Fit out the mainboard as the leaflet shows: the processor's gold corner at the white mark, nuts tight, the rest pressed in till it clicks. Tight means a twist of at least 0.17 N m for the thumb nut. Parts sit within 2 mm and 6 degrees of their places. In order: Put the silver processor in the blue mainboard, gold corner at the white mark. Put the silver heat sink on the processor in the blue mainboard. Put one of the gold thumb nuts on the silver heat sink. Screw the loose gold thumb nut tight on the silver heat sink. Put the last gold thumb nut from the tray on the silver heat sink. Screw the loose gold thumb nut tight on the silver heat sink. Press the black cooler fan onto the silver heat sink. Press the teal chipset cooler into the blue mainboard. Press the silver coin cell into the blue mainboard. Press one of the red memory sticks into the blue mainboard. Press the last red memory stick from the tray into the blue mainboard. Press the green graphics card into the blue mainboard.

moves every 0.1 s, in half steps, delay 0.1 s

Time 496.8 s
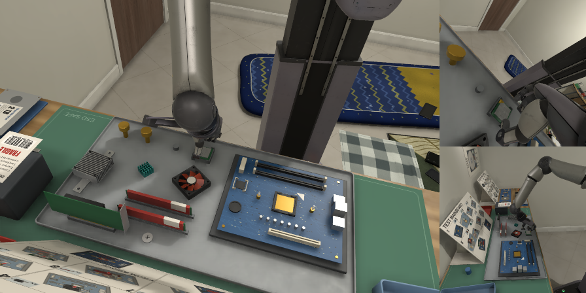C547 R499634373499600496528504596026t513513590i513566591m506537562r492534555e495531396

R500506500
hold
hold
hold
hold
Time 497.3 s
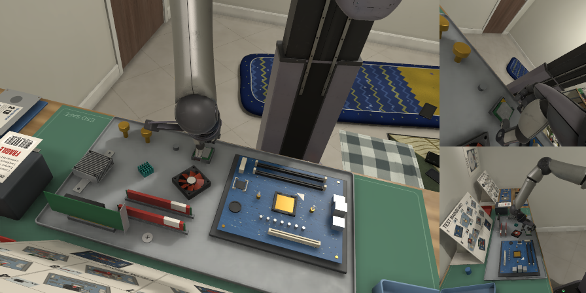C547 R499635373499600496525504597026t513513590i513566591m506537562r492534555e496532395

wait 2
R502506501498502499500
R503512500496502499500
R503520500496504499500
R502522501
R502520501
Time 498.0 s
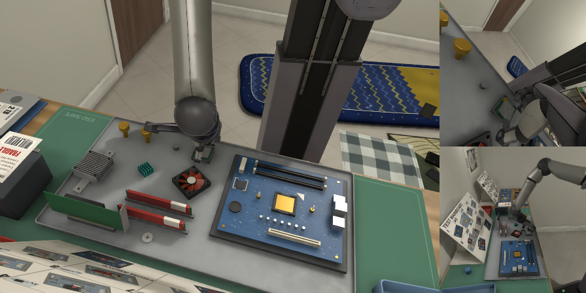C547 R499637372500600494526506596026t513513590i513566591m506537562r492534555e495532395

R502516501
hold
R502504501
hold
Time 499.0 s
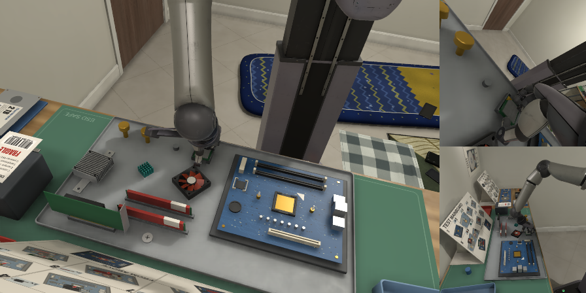C547 R499640372500600494527506596020t513516591i514561592m506537562r492534555e496535394

Rt500500499i501498498m500500499r500500499
Rt500501498i501497497m500500497r500500497
Rt500502499i501494499
Rt500504499m500500497
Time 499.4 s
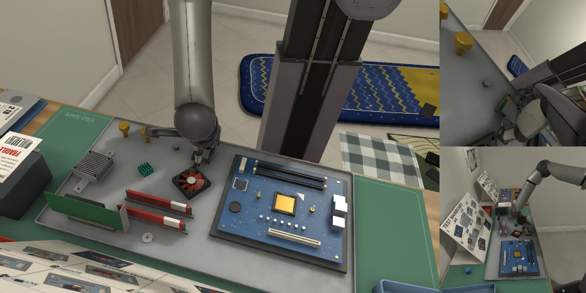C547 R499640372500600494527506596021t513516591i514561591m506537561r492534554e496535394

Ri500495499m500500497r500500498
hold
hold
R502498501m500500498r500501498
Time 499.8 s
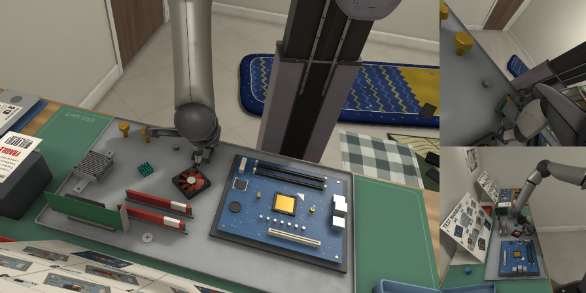C547 R499640372500600494527506596020t513516591i514561592m506537557r492534551e496535394

R502496501
R502492501
R502488501
R503484500
R503480500
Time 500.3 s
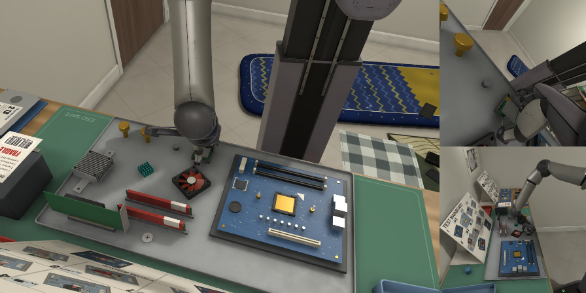C547 R499639372500600494527506596020t513516591i514561592m506537556r492535550e495534394

R503478500t501504499i501494498m500500499r500501499
R502478501t501505499i501494499
R502484501m500501498r500501498
Rt500501501i500499502m499500508r500498507
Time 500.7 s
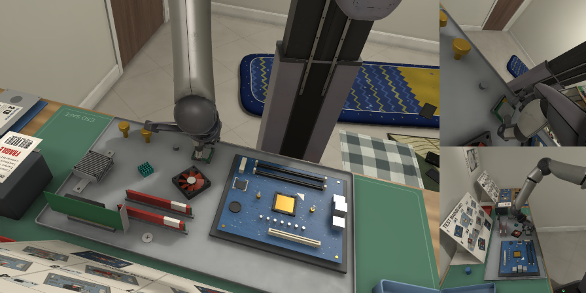C547 R499636372500600494527506596013t514520590i515554590m506537555r492535549e495532395

Rt500502501i500498502r500498507
Rt500503501i500498501
Rt500504500m500500502
Rt500505500
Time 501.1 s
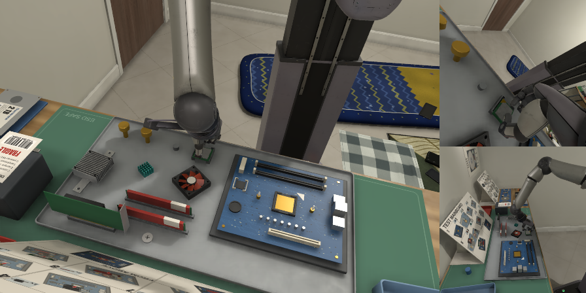C547 R499635372500600494527506596009t514523591i515552592m505537562r492534555e495531396

Rt500501499i500498499
Rt501502498i501496498m500500498r500500498
Rt500491501i499510500m500500501r499500500
Rt499486501i498516500m500500501
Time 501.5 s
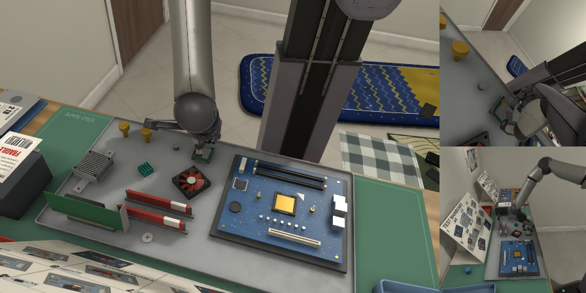C547 R499635372500600494527506596005t514526590i515550591m505536562r492534555e495531396

Rr500500501
hold
hold
hold
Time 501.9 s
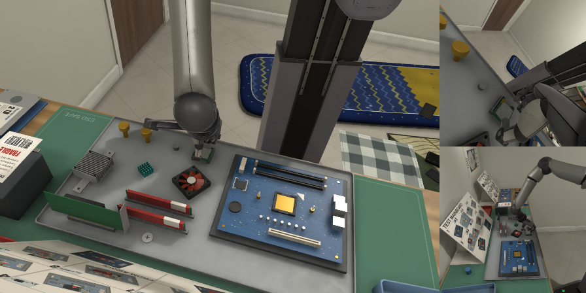C547 R499635372500600494527506596025t513513591i513566591m505536563r491534555e495531396

R501502498503500500500
R502510497508502496500
R502516497511504496500
R502522497509504495500
R504522498
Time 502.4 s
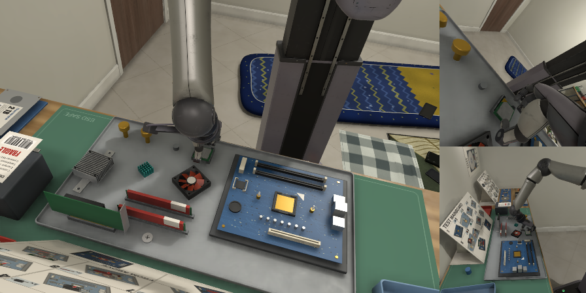C547 R499637372501600498528502596026t513513591i513566591m505536563r492534555e496534394

R503518500
R503512500
R502506501500500500500
hold
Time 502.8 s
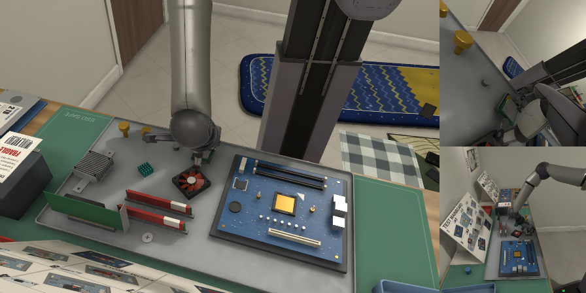C547 R499640372503600500528499596026t513513591i513566591m505536563r492534555e497537392

R502500501
Rt500504500i500496501
Rt500505500
Ri500495500
R502500501i501495500
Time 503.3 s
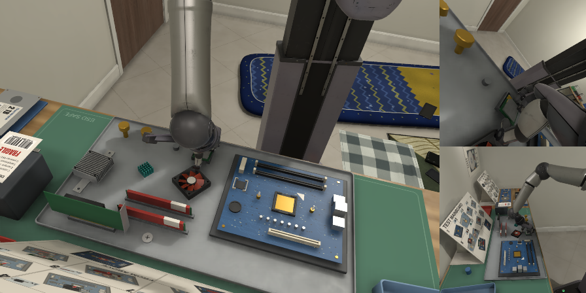C547 R499640372503600500528499596023t513514591i513564592m505536563r492534555e497538392

Rt500498499i500499499
Rt500501499i500497499m500500499r500500499
Rt500502499i500497498m500500497r500500498
hold
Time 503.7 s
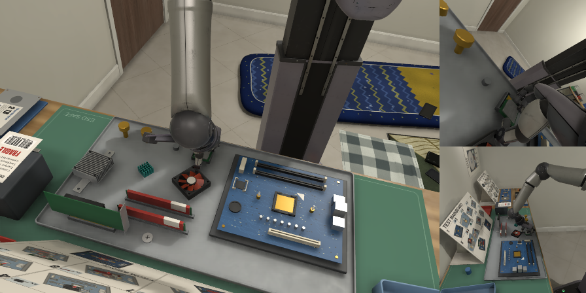C547 R499640372503600500528499596022t513515590i514561591m505537562r492534555e497538392

Rt501503500i501496500m500500497r500500497
Rt501504500m500500497
hold
Ri500496499r500501499
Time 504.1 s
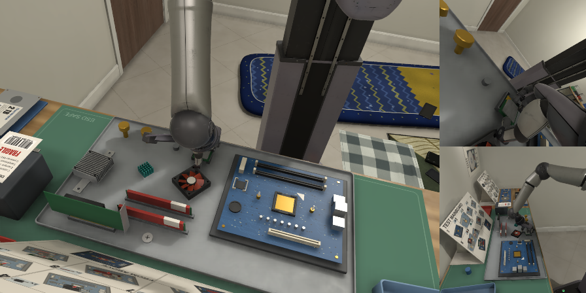C547 R499640372503600500528499596020t513516590i514561591m505537558r492534552e497537392

R502500501
hold
R502498501
hold
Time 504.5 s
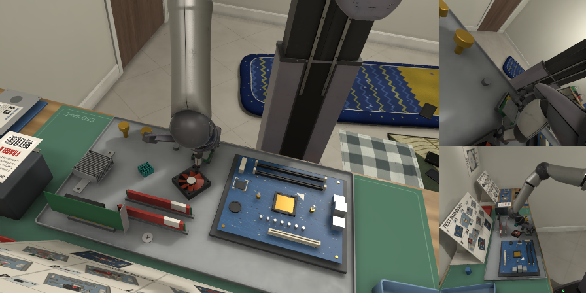C547 R499640372503600500528499596020t513516591i514561591m505537557r492535551e497537392

hold
R502498501
Rt500503499r500500499
R502496501m500500499
Rt500502499r500500498
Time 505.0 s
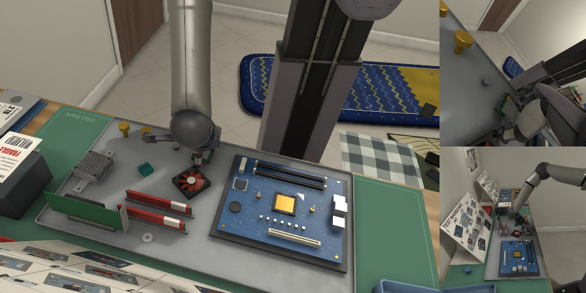C547 R499640372503600500528499596019t514517591i514560591m505537557r492535551e497537392

Rm500501498
R502496501
R502494501
hold
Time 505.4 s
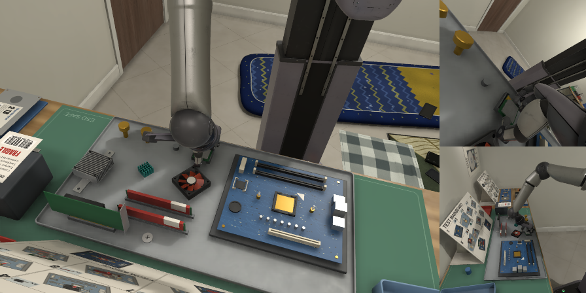C547 R499640372503600500528499596020t514517591i514561591m505537555r492535549e497537392

hold
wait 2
R502496501
hold
R502494501
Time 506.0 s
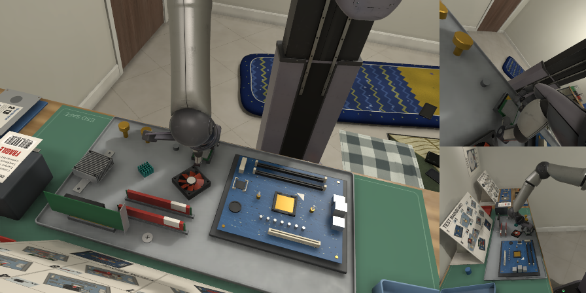C547 R499639372503600500528499596020t514517591i514561591m505538555r492535549e497537392

R502494501
R502494501
R502494501
R502494501
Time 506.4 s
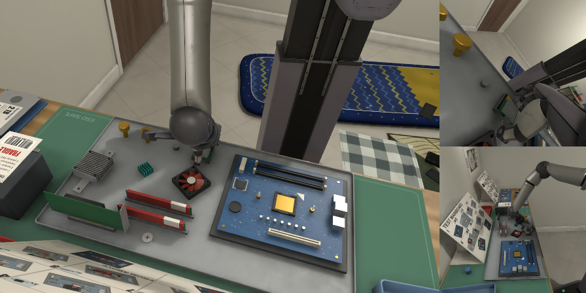C547 R499638372503600500528499596020t514517591i514561591m505538555r492535549e496536393

hold
hold
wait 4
R504492498500502500500
R508488496500506500500
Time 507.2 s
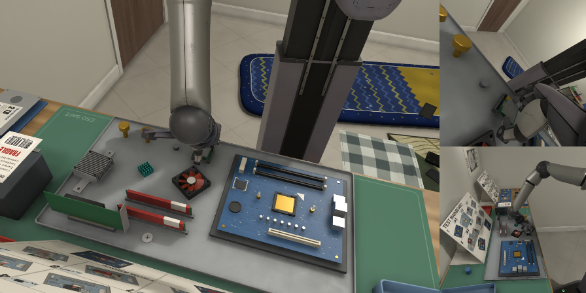C547 R499638372503600500529499596020t514517591i514561591m505538555r492535549e496536393

R511484493500510500500
R515484491502514501500
R516482490502516501500
R518482486500518500500
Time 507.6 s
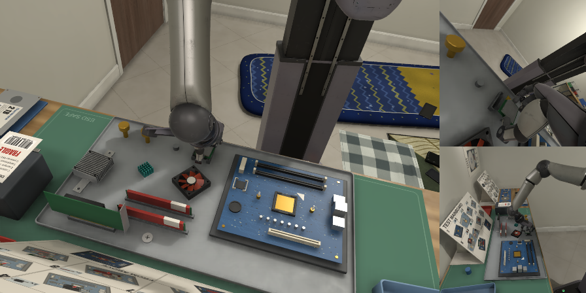C547 R501636371503600500534499594020t514517591i514561591m505538555r492535549e496535393

R522480485499522502500
R525480484499524502500
R528478481499528502500
R530478478500530500500
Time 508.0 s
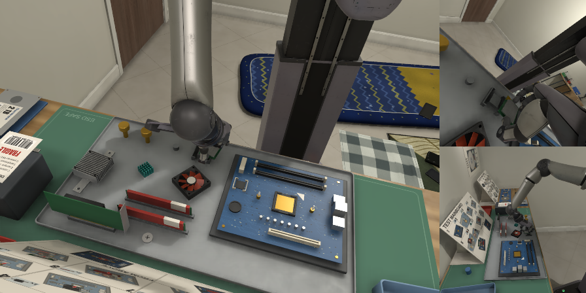C547 R504633368502600500545499589020t514517591i514561591m505538555r492535549e496533393

R531476476500534500500
R534476473500536500500
R537478473500538500500
R540484473500540500500
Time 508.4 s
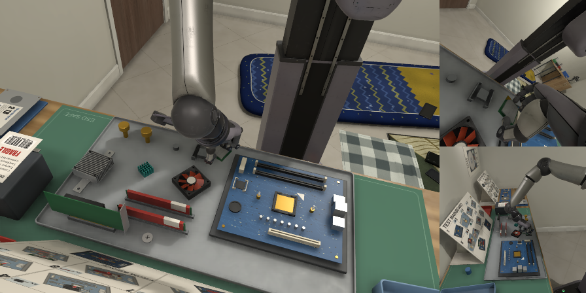C547 R509629364501600500562499579020t514517591i514561591m505538555r492535549e496532394

R541488471500542500500
R541490471500542500500
R541490471499542502500
R541492471499542502500
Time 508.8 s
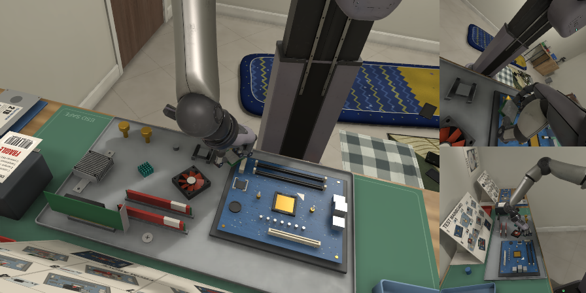C547 R515627359501600500578499562020t514517591i514561591m505538555r492535549e497531394

R541492471499542502500
R539494470498542499500
R539494470498540499500
R539496470498540499500
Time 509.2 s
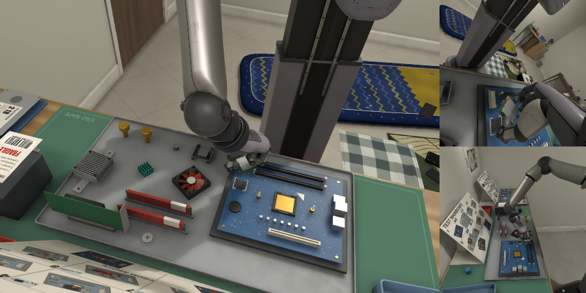C547 R522626354500600499591500542020t514517591i514561591m505538555r492535549e497530393

R540498473500540500500
R540498473499540502500
R538500474499538502500
R535500475497536500500
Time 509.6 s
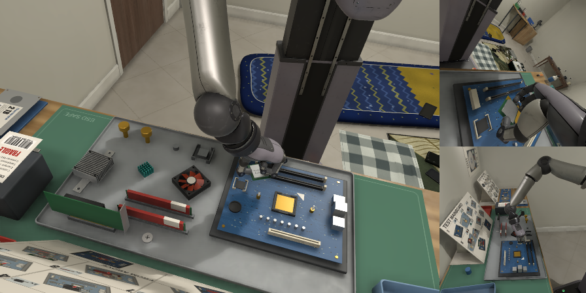C547 R528626349500600499598501520020t514517591i514561591m505538555r492535549e498530393

R533502478498534499500
R530504478498532499500
R529506480500530500500
R528508481499528502500
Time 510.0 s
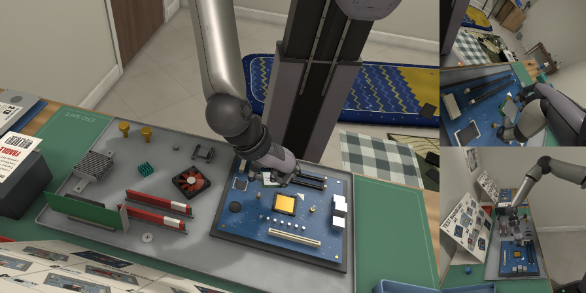C547 R533627344499600498600501500020t514517591i514561591m505538555r492535549e498530392

R526510483499526502500
R522514485497524500500
R521516486498520499500
R519516489498518499500
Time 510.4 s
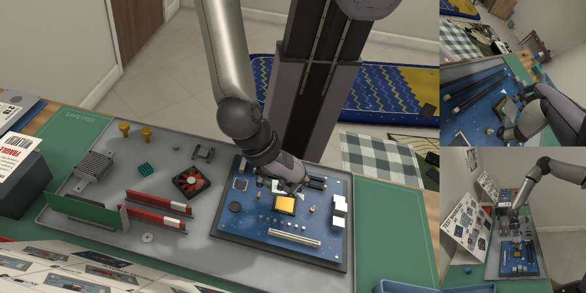C547 R537629341499600498599501485020t514517591i514561591m505538555r492535549e500530391

R517516488500516500500
R516514490500516500500
R513516493500512500500
R511516493497510500500
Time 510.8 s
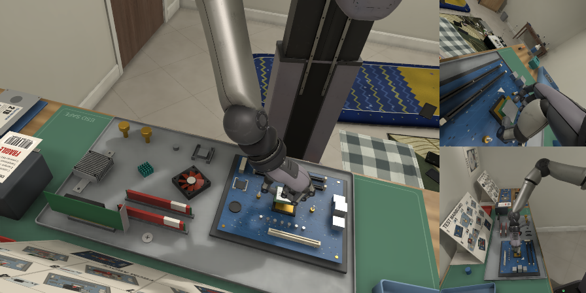C547 R540632339499600498597501476020t514517591i514561591m505538555r492535549e501532389

R507516498
R504514498
hold
R502504501500500500500
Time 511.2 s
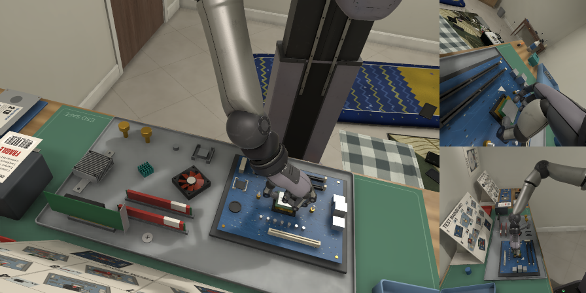C547 R540635339499600497596501473020t514517591i514561591m505538555r492535549e501534388

hold
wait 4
R502500501499500502500
R503502502495500503500
R502504504492500504500
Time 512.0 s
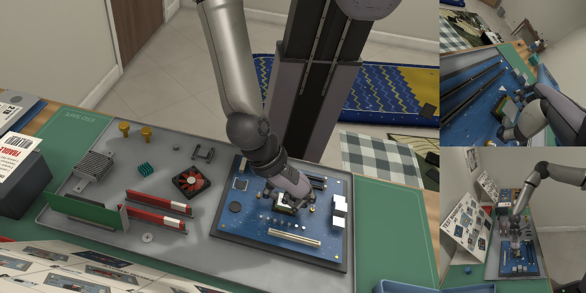C547 R540635339498600497596501473020t514517591i514561591m505538555r492535549e501535388

R502504504489500504500
hold
R503502502
hold
